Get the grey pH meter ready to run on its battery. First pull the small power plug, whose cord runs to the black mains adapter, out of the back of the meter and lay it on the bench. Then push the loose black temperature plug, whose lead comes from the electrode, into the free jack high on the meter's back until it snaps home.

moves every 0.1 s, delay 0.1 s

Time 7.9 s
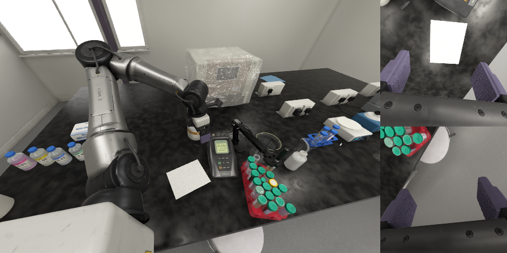C544 R615580255497599515585511448094e573549180 L512599344513599502535498406094e429535363

hold
R500503500 L500503500
R500510500e500510500 L500510500e500509500
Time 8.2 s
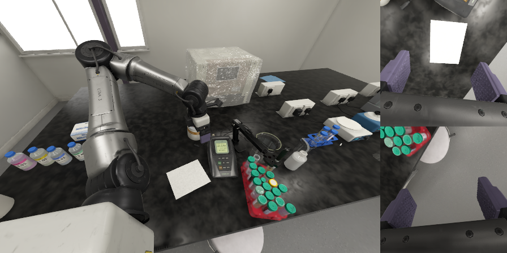C544 R615580255497599515585511448094e573550180 L512600344513599502535498406094e429536363

R500518500e500518500 L500518500e500519500
R500522500e500523500 L500522500e500523500
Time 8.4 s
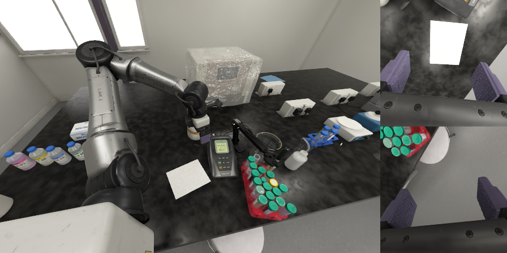C544 R615581255497599515585511448094e573548180 L512600344513599502535498406094e429534363

R500519500e500520500 L500519500e499521500
R500514500e500514500 L500513500e499515499
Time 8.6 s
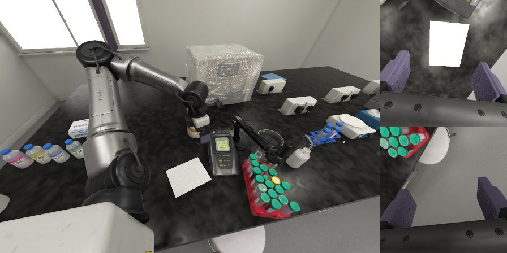C544 R615581255497599515585511448094e573549180 L512600344513599502535498406094e429535363

hold
R500500500
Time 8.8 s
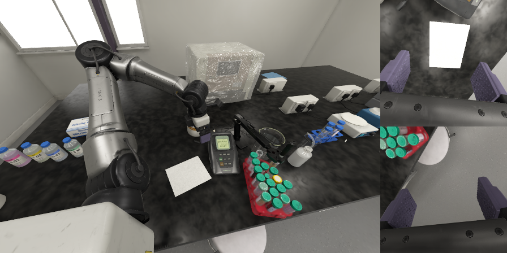C544 R615580255497599515585511448094e573549180 L512599344513599502535498406094e429535363

hold
hold
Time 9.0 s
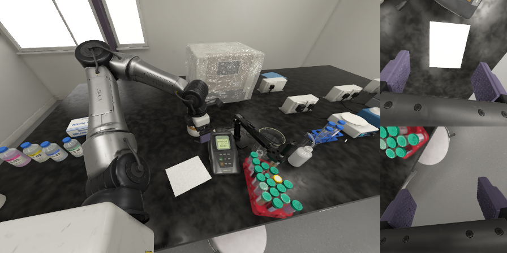C544 R615580255497599515585511448094e573549180 L512599344513599502535498406094e429535363

hold
Le500505502
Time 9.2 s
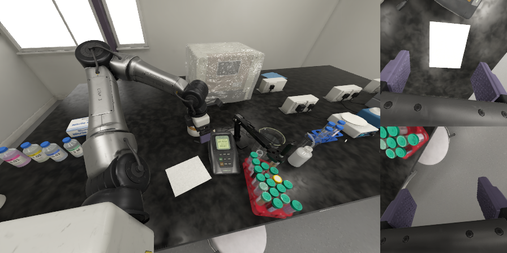C544 R615580255497599515585511448094e573549180 L512599344513599502535498406094e429535363

Le498517507
Le498527511
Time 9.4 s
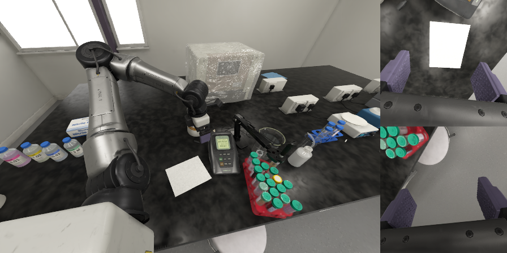C544 R615580255497599515585511448094e573549180 L512599344513599502535497406094e428538364

Le499530511
Le501528510
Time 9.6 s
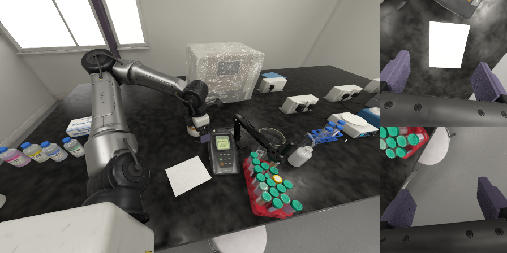C544 R615580255497599515585511448094e573549180 L512599344513599502535497406094e428542365

Le501527509
Le502526508
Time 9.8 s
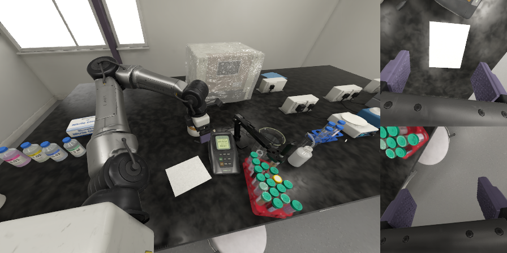C544 R615580255497599515585511448094e573549180 L512599344514599502535497406094e428550368

Le503523506
Le503519505
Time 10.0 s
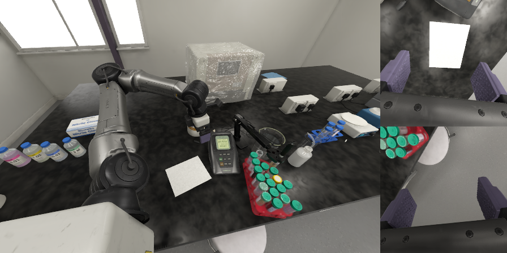C544 R615580255497599515585511448094e573549180 L512599344514599502535497406094e429555369

Le503519505
Le505518504
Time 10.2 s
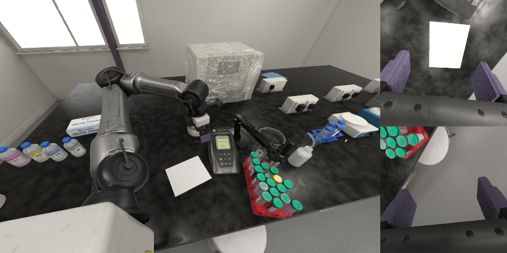C544 R615580255497599515585511448094e573549180 L512599344514599502535497407094e429559370

Le503518504
Le504516503
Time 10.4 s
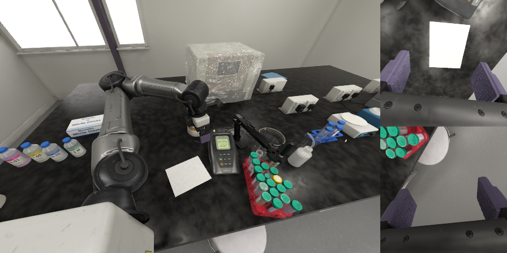C544 R615580255497599515585511448094e573549180 L512599344513599502535497407094e430563371

Le503515503
hold
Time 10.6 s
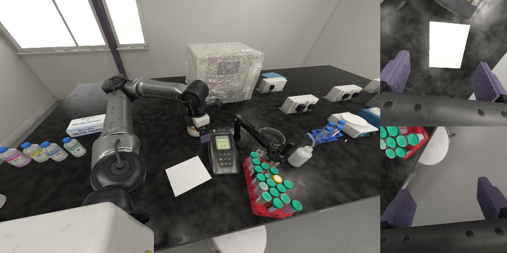C544 R615580255497599515585511448094e573549180 L512599344513599502535497407094e430565371

Le503511502
Le505513502
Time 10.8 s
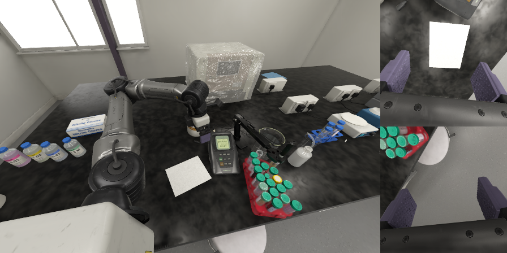C544 R615580255497599515585511448094e573549180 L512599344513599502535497407094e431567372

Le504512502
Re500500500 L502501503500499501460e505510502
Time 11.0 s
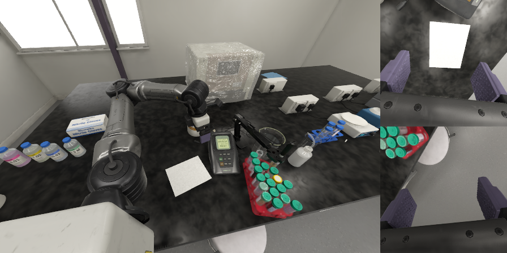C544 R615580255497599515585511448094e573549180 L512599344513599502536497407094e432570372

L511504518497492503460e510507504
L522507534493484505460
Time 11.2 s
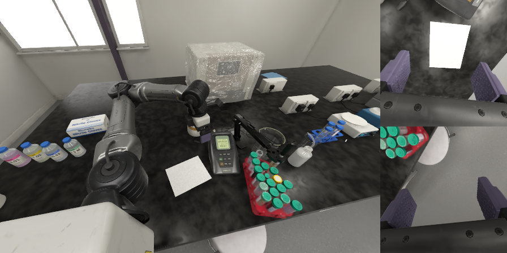C544 R615580255497599515585511448094e573549180 L513600346512599502537497407094e433572373

L528509542491480506500
L528510543491479506500
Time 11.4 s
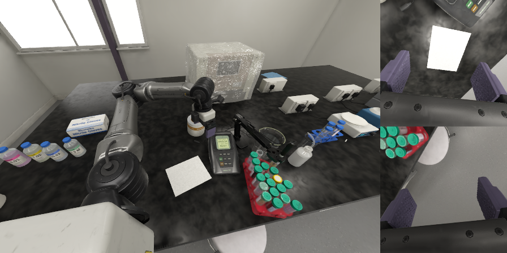C544 R615580255497599515585511448094e573549180 L518601354508600497549493413092e436572374

L528510543491479506460
L528510544491479507460
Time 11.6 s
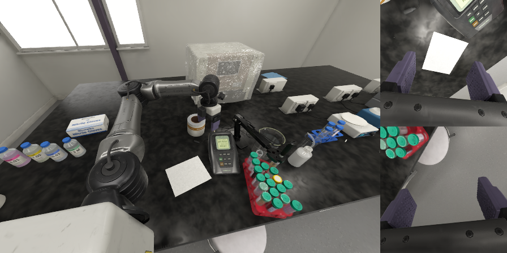C544 R615580255497599515585511448094e573549180 L525604365504599489565490425069e444572376

L529510544492479507460
L529510543492479506468
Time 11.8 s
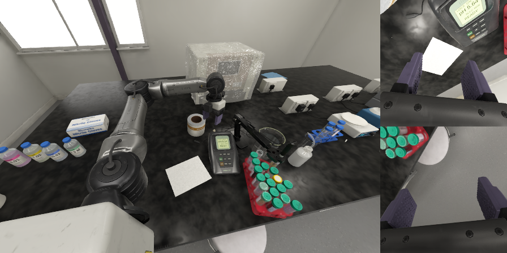C544 R615580255497599515585511448094e573549180 L531606374500599483576489436051e451573377

L529510543491480506500
L529510543491480506500
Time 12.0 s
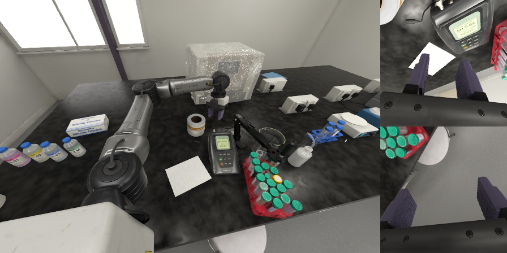C544 R615580255497599515585511448094e573549180 L536607381499598478583489446038e455573377

Re500500500 L529509543492479506500e546500499
L529510542492479506500
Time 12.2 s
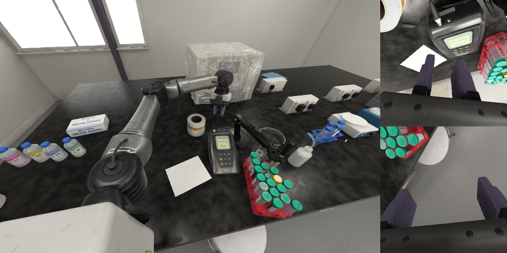C544 R615580255497599515585511448094e573549180 L543610392498595470592490463028e469574377

L526511537492481506500
L523514530493482506500
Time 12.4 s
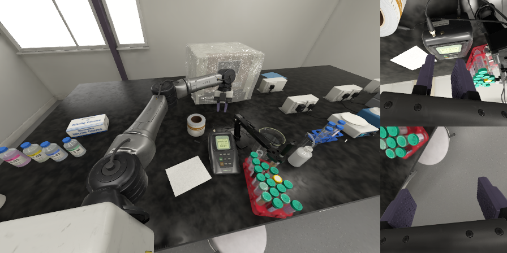C544 R615580255497599515585511448094e573549180 L549612401499593463597492477028e480574376

L519519523494483505500
L514533511495486504500
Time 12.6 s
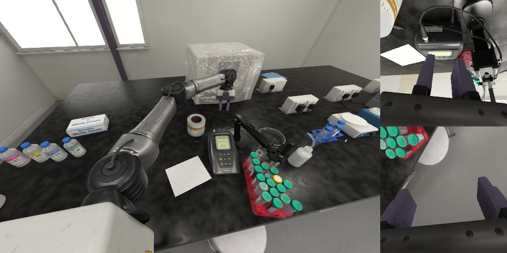C544 R615580255497599515585511448094e573549180 L553615406500591459599495490028e490575373

L509546499495489503500
L504551491496491503500
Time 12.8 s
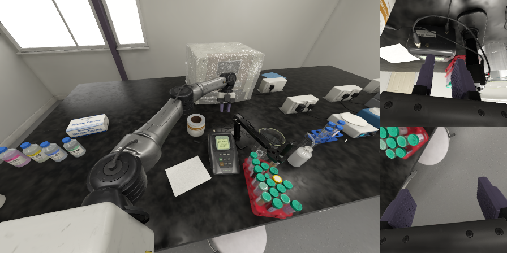C544 R615580255497599515585511448094e573549180 L555624406501589455600498498028e494579371

L501543490497492503500
L500523494
